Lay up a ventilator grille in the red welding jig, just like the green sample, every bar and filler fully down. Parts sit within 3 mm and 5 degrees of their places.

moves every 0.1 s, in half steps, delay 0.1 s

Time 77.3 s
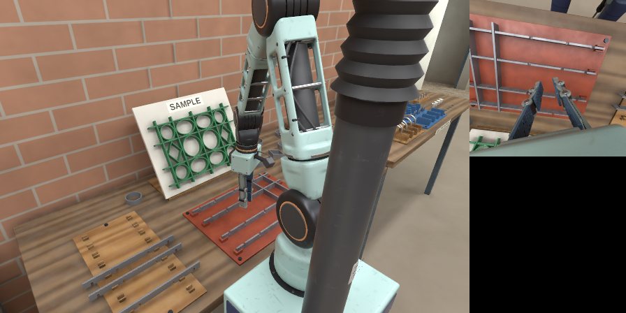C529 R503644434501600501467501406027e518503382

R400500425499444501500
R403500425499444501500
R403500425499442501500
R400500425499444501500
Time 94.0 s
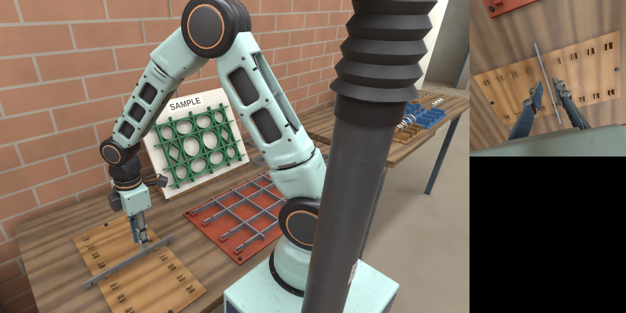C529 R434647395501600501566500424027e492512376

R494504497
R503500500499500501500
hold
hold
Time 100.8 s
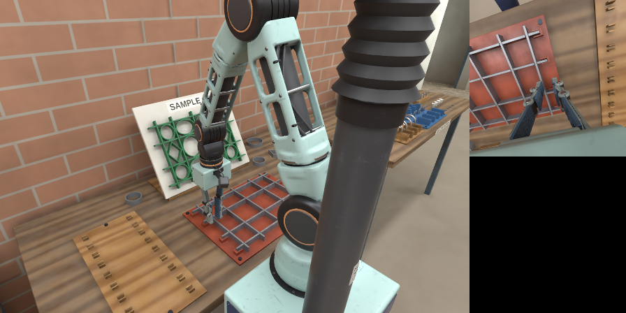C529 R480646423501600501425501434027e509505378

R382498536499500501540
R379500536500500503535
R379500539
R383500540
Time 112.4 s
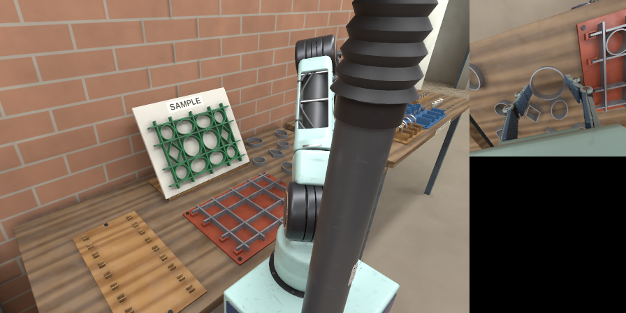C529 R574644491501600502425502434082e543528421

R396500427
R395498427
R397500428
R397500428
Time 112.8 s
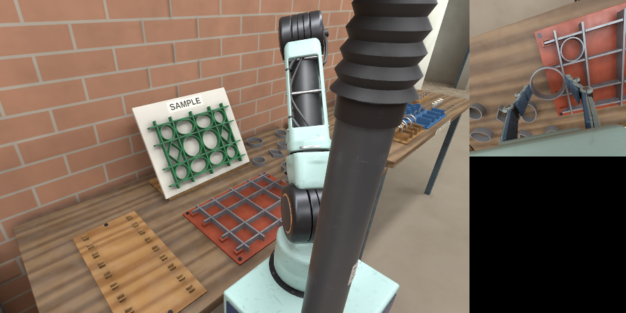C529 R551644475501600501425502434082e531517410

R397502428
R404504432
R414508439
R437516456
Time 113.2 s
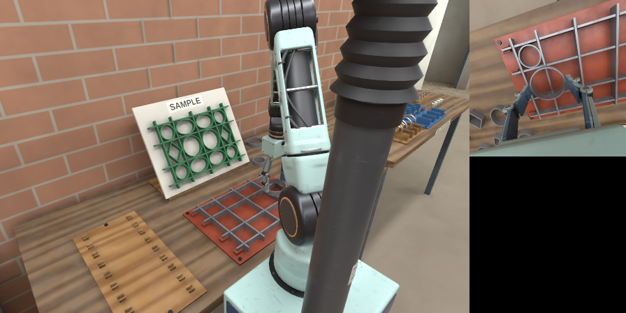C529 R530645460501600501425502434082e523511400

R458522471
R480516486
hold
hold
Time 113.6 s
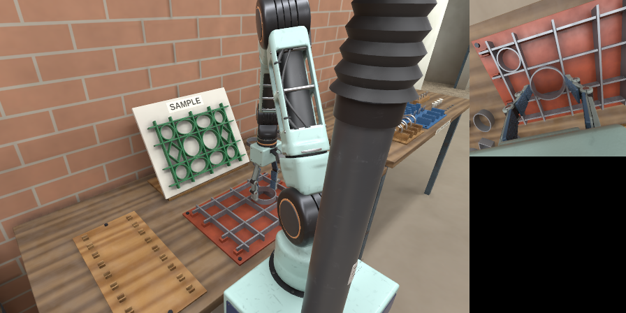C529 R525648456501600501425501434082e521511399

hold
hold
R499502501
R500506503
R500508503
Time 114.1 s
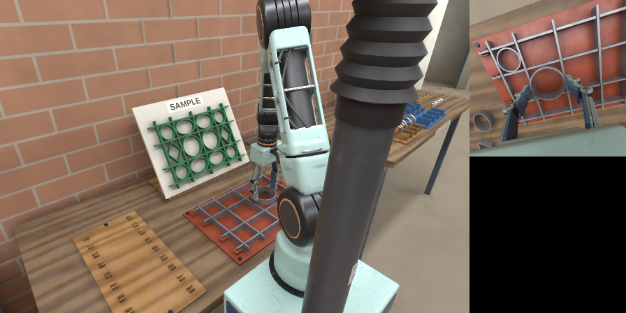C529 R525648456501600501425501434082e521511399

R500508500
R499508499
R500508500
R500508500
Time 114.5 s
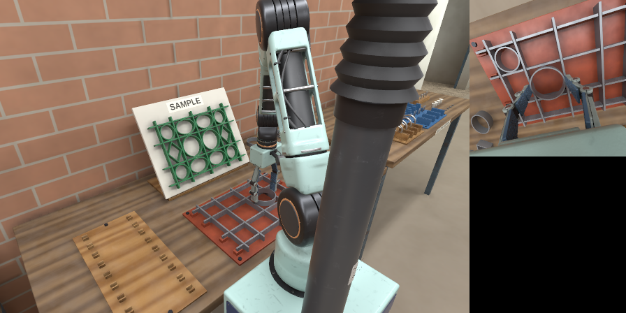C529 R525650457501600501425501434082e521512401

R500508500
R500508500
R500508500
hold
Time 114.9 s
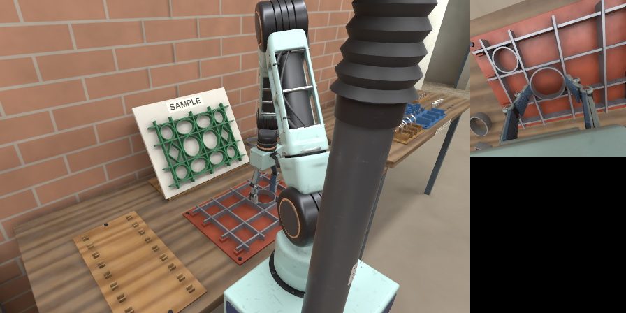C529 R525652457501600501425501434082e521513402

hold
hold
R500500500500500500516
hold
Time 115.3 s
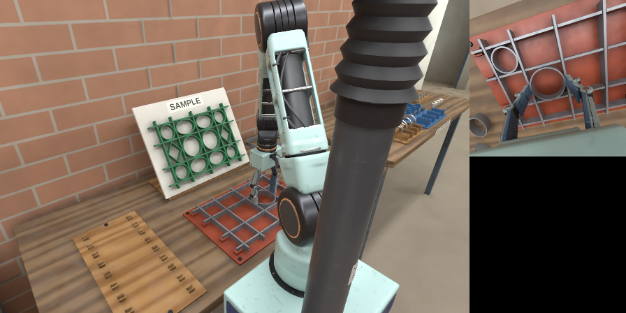C529 R525653457501600501425501434082e521513402

hold
hold
hold
hold
R500488500
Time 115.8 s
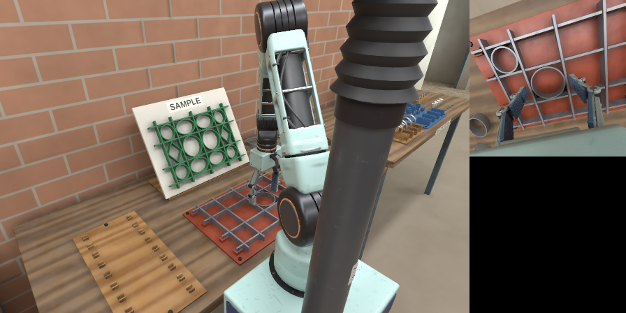C529 R525653457501600501425501434098e521513402

R500470500
R500454500
R500452500
R500462500499500501500
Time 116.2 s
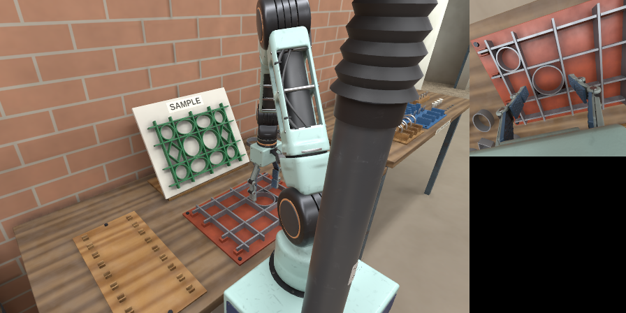C529 R525646457501600501425501434098e522510397

hold
hold
hold
R500500500
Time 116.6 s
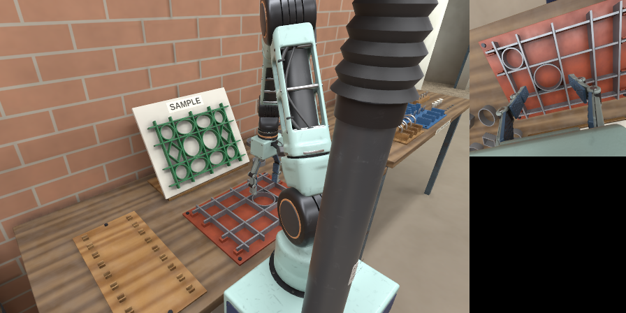C529 R525642457500600500425500434098e522509396

hold
B500497500
B501494500
B501491500
B501488500
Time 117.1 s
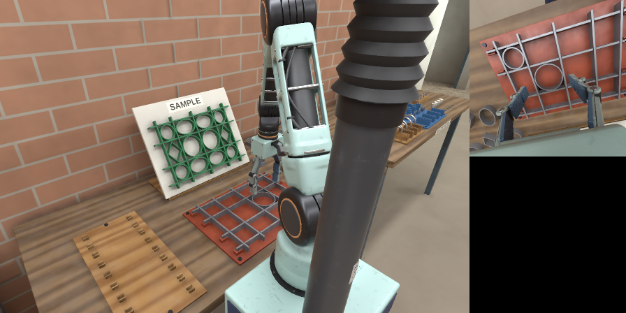C529 R526642458500600500425500434098e524509397

B501485500
B502483500
B502480500
B502478500
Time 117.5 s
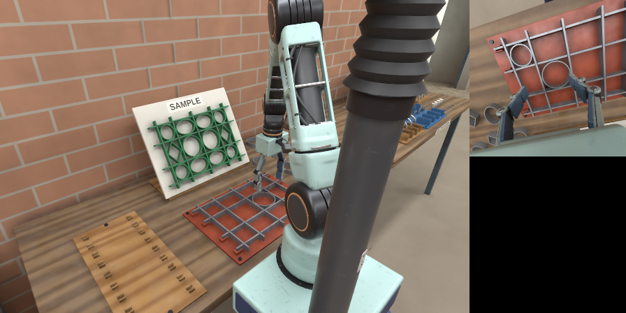C529 R530642463500600500425500434098e529509403

B503475500
B503473500
B503471500
B503469500
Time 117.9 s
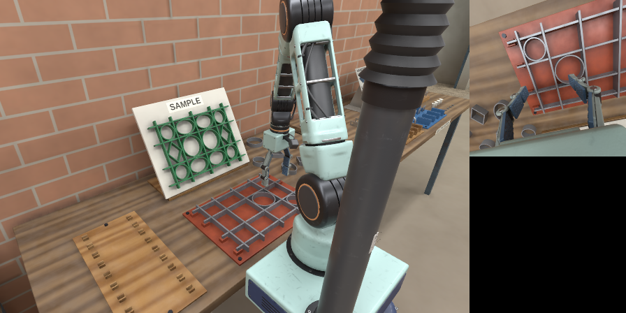C529 R538642471500600500425500434098e537509411

B504467500
B504465500
B504464500
B503463500
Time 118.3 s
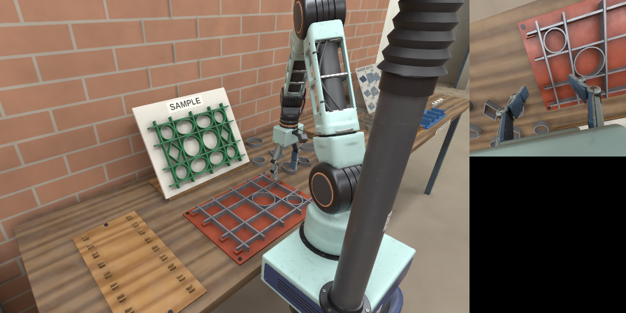C529 R546642481500600500425500434098e544509419

B504462500
B504461500
B504461500
B504460500
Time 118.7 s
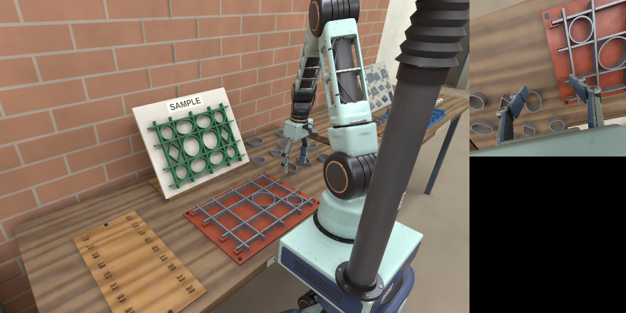C529 R559642494500600500425500434098e558509435

B504460500
B504460500
B504461500
B504462500
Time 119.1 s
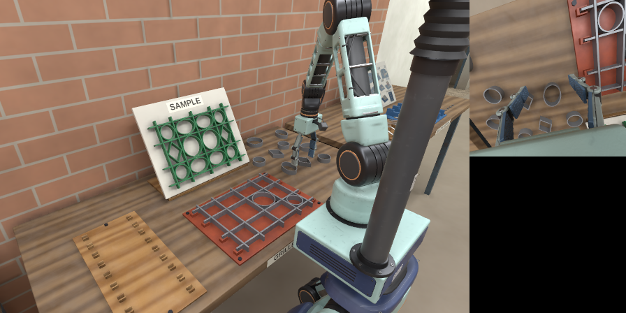C529 R570642506500600500425500434098e567509444

B504462500
B504463500
B504465500
B503467500
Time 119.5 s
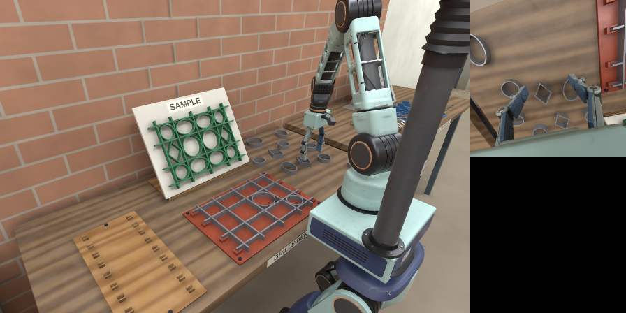C529 R581642518500600500425500434098e578509457

B503468500
B503470500
B503472500
B503474500
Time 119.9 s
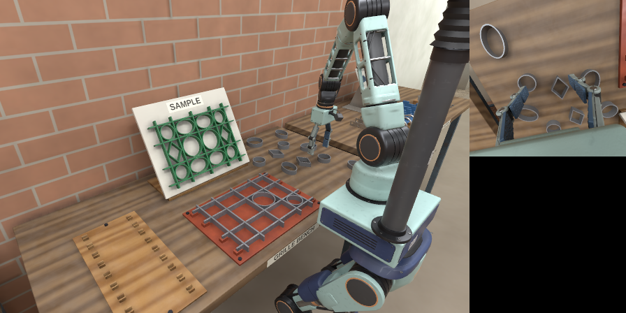C529 R591642529500600500425500434098e590509469

B503476500
B502479500
B502482500
B501484500
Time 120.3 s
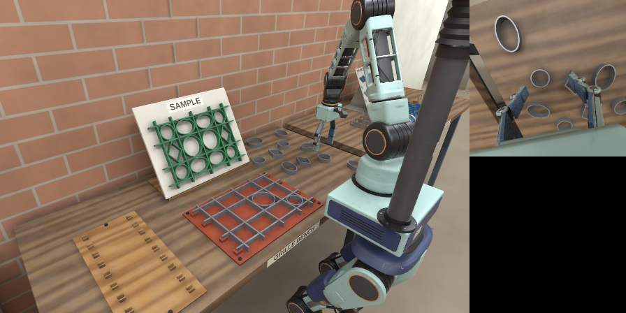C529 R598642537500600500425500434098e596509476

B501487500
B501490500
B501493500
B501496500
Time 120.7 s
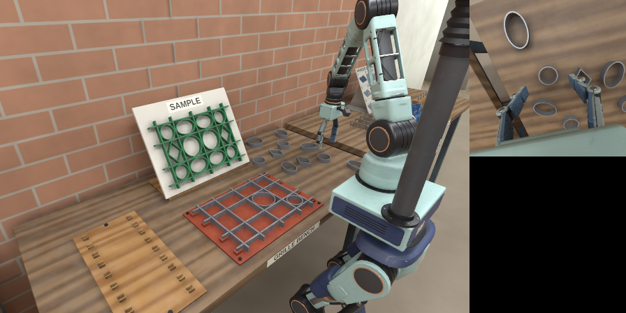C529 R602642540500600500425500434098e599509479

hold
hold
hold
hold
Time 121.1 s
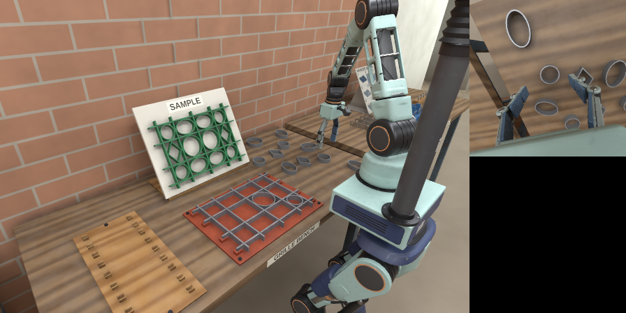C529 R602642541500600500425500434098e600509480

R507514496500500500481
R511526491
R508530491
R504526496
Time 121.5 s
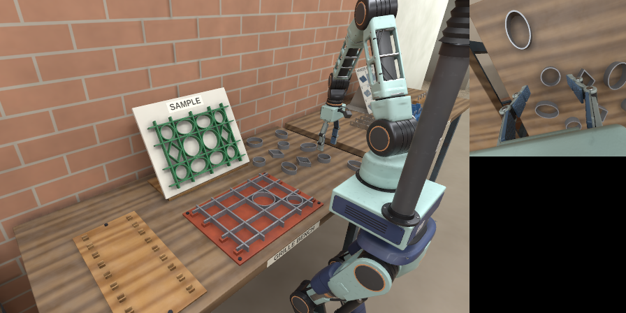C529 R603645540500600500425500434085e600510481

hold
R501504499
hold
R500500500
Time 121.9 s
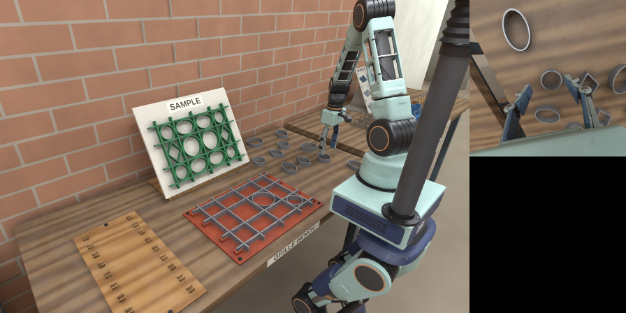C529 R604648539500600500425500434079e600511483

R499502501
R493516499
R486530495
R487534496
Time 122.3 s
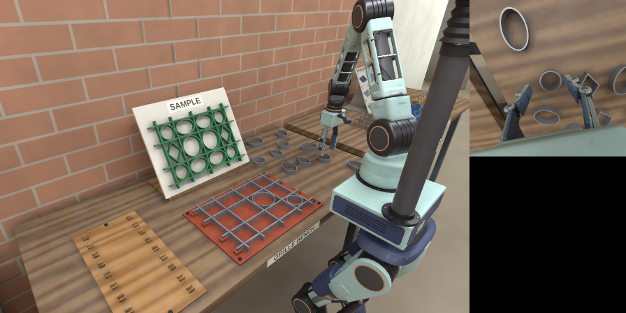C529 R602652539500600500425500434079e599512485

R493530499
R499518501
R500506500500500500469
hold
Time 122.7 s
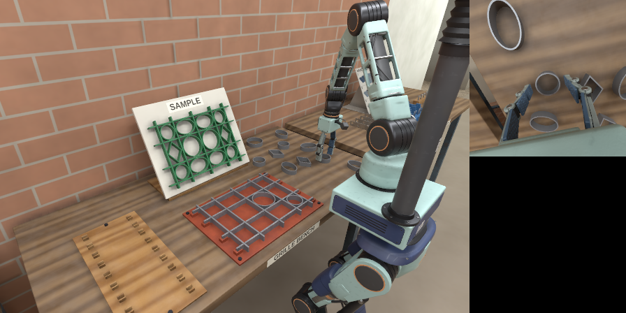C529 R601656539500600500425500434078e598514488

hold
hold
hold
hold
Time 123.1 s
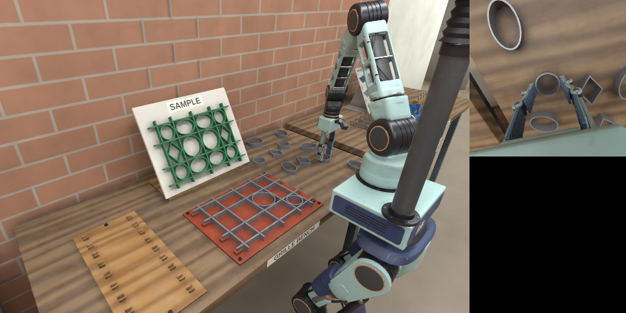C529 R601656539500600500425500434057e598514488

R500496500
R500472500
R496450493
R475442465
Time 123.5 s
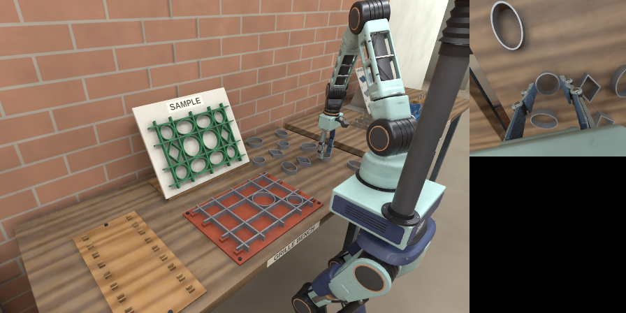C529 R601651538500600500425500434057e599511484

R452450437
R436470416
R429488406
R428498405
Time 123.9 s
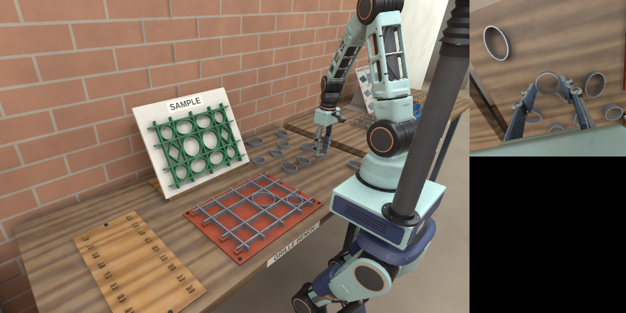C529 R589643522501600501425501434057e597504468

R426500404
R426500404
R428500405
R426500404
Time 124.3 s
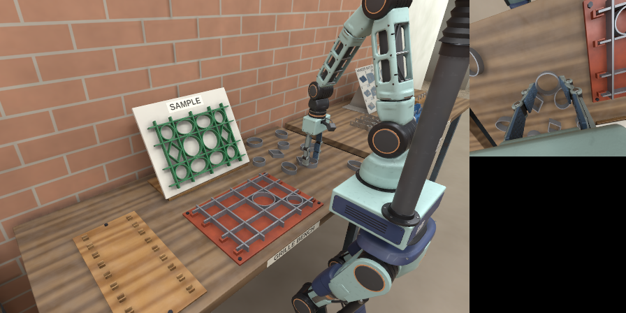C529 R573643501501600501425501433057e596501457

R426500404
R425498402497500503500
R426498404
R426500404
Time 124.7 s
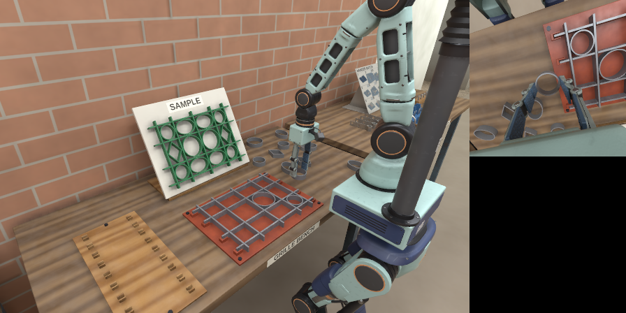C529 R559643482501600501425501433057e595500451

R425500402
R425500405
R426500404
R425500402
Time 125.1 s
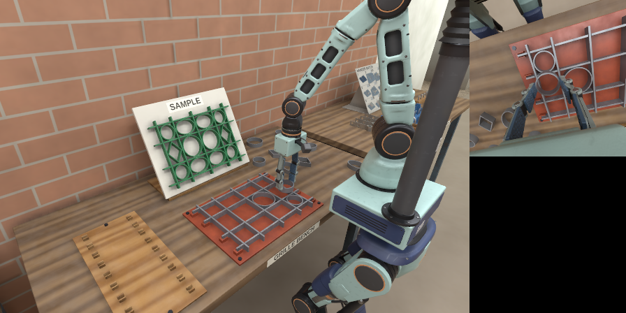C529 R541644459501600501425501433057e589501444

R425498402
R425498402
R425500402
R425500402
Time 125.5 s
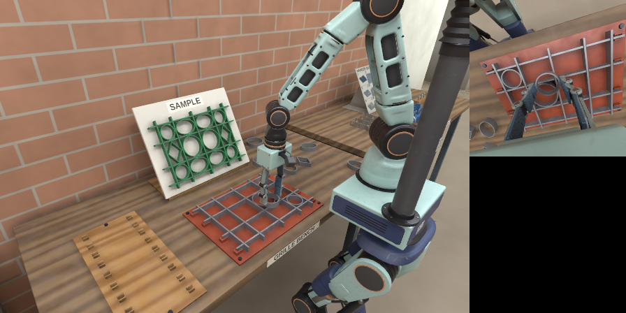C529 R526643438501600501425501433057e579504439

R428502405
R431504411
R441508423
R455516443e464524468
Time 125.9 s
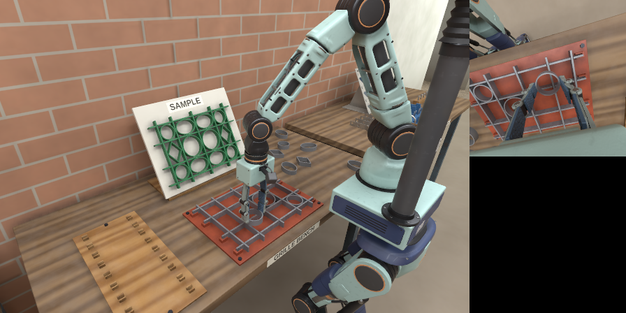C529 R511644419501600501425501434057e568509432

R471522464
R486514483
hold
hold
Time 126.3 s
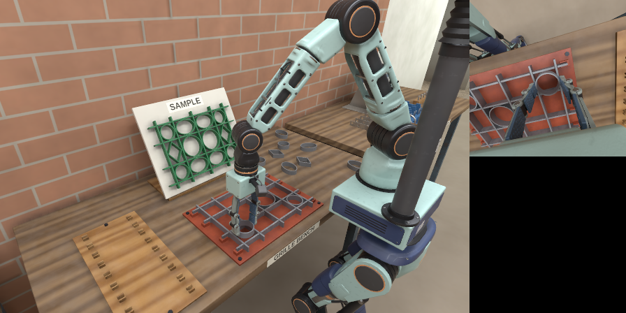C529 R507647413500600500425500433057e564512428

R501500501
hold
R501504504
R502506507501500499500
R500508506
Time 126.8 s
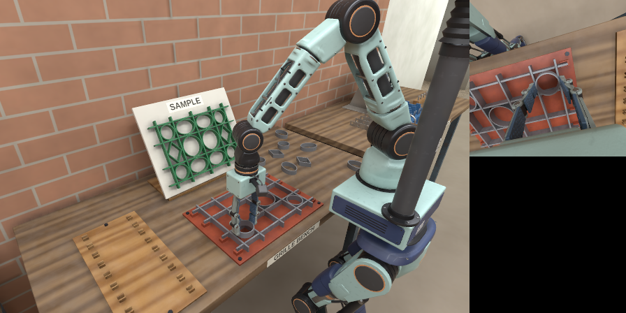C529 R507648414500600500425500433057e564513428

R500508503
R499508501
R500508500
R500508500
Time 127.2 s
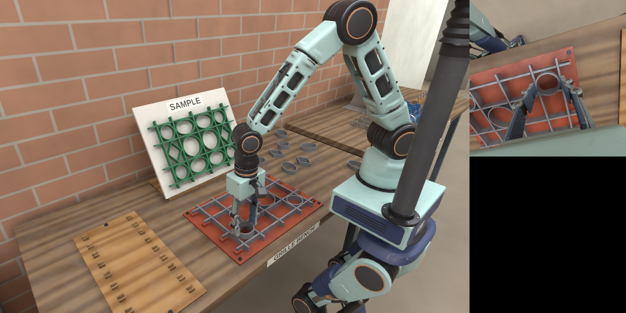C529 R507650415501600501425501433057e563514428

R501508501
R500508500
R500508500
R500506500
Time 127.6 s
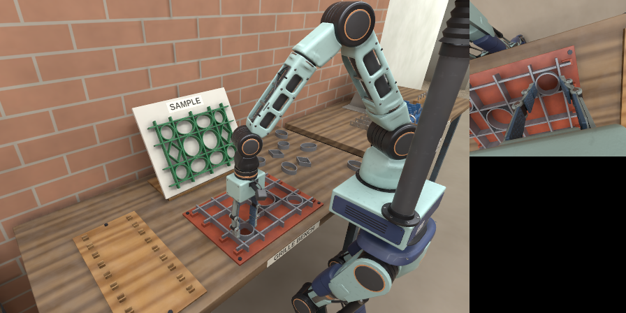C529 R507652415501600501425501434057e561514428

hold
hold
R500500500500500500517
hold
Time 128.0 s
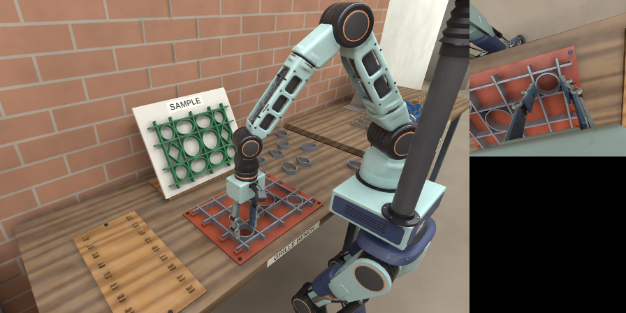C529 R507652415501600501425501433058e561514428

hold
hold
hold
R506484508
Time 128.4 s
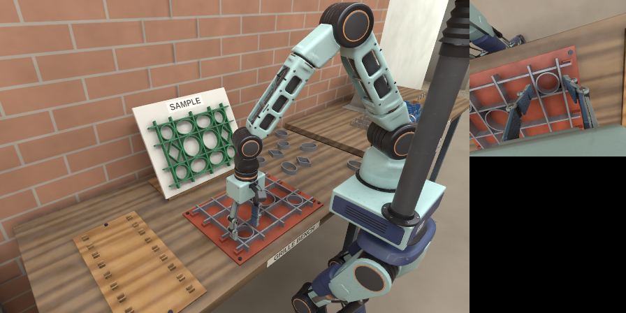C529 R507652415501600501425501433074e561514428

R512462522
R525460552500504500500
R541472584499506499506
R553488604499506499500
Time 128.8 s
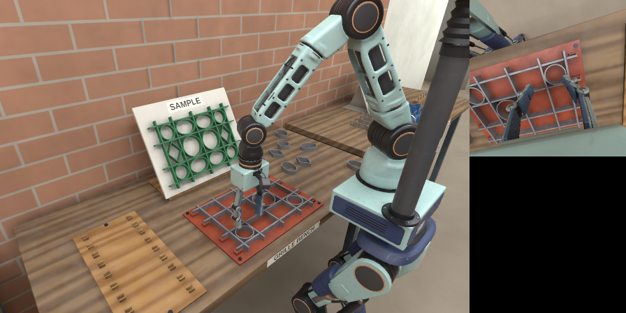C529 R513645426501600500424501435074e569509434

R556496609500508500500
R556500612501510499500
R556500612501510499500
R556502612501510499500
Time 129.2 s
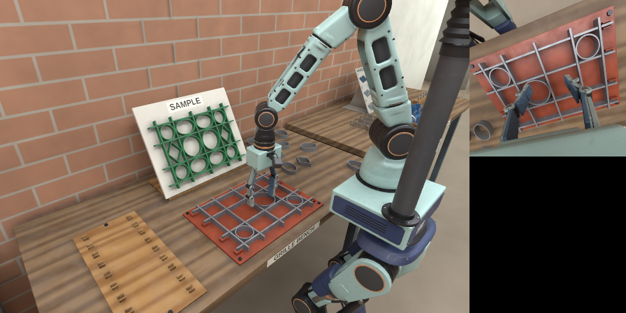C529 R525645449500600500420500440080e577505443

R558500612501512499500
R557500611503512500500
R556500612503512500500
R557500611501510499500
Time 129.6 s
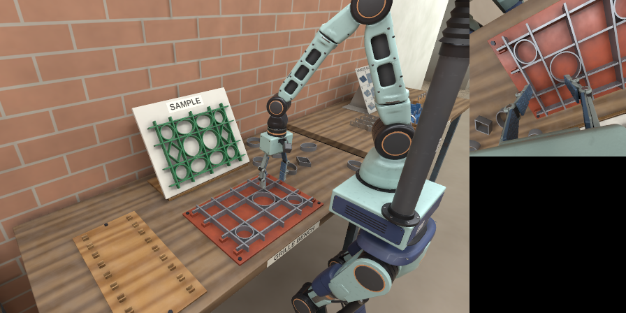C529 R537645474500600500415500448080e583504450

R556500609501510499500
R556502612501510499500
R556502612501510499500
R554502608503508500500
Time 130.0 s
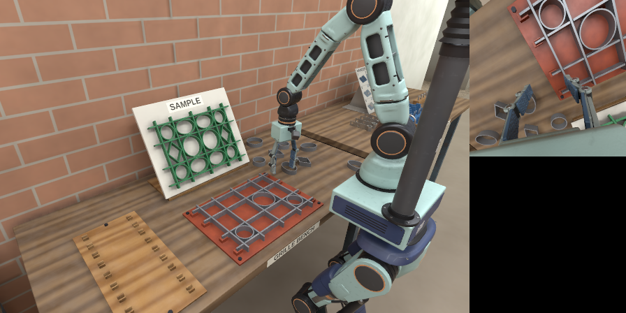C529 R549645498500600499411500454080e585505460

R553506601503508500500
R541514579
R526522556501502499500
R513518529
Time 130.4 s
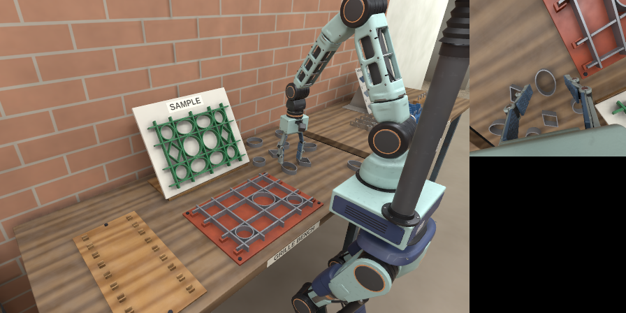C529 R558647515500600500410500457080e586507468

R504508510
hold
hold
hold
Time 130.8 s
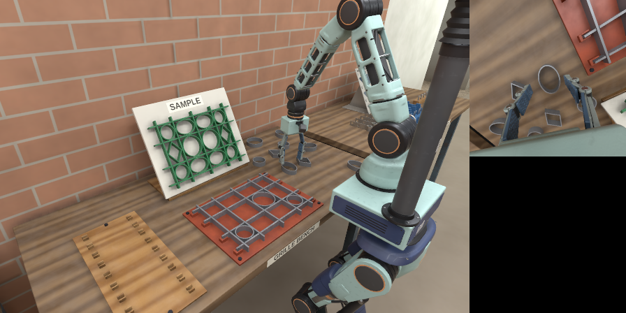C529 R559649517500600500410500457080e584509471

R497516497
R494532497
R494534497
R497526500
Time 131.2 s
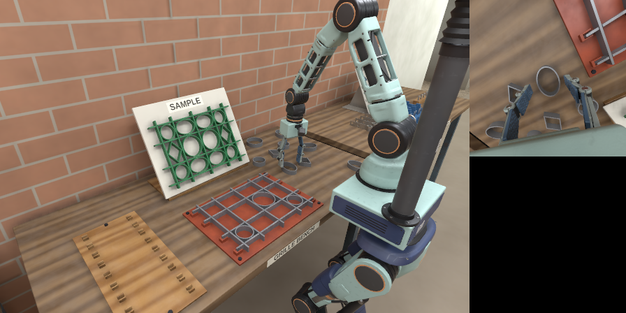C529 R558653517501600500410501457080e583510473

R501514499
R500506500499500501469
hold
hold
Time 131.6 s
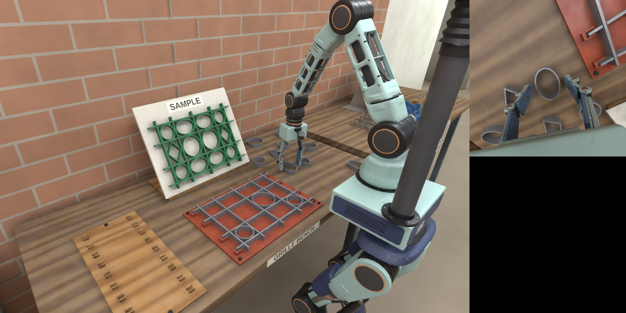C529 R558656517500600499409500458072e581512475

hold
hold
hold
R500494500
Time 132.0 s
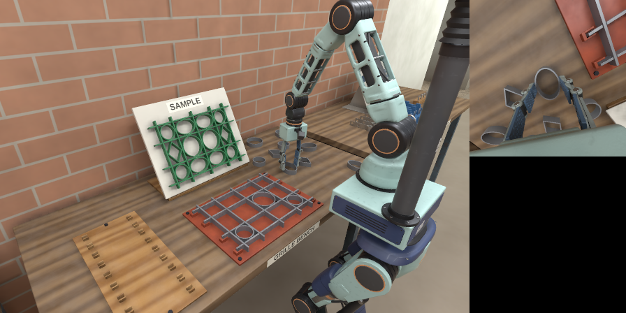C529 R558656517500600499409500458057e581512475

R499470499
R496446490501498501500
R485442458500486500500
R469452423500470500500
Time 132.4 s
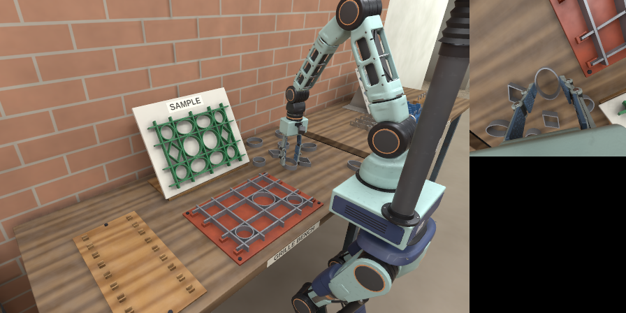C529 R557648515499600500410499456057e584509471

R456470399501452499500
R454488386499438499500
R451500383499428499500
R450500382497420500500
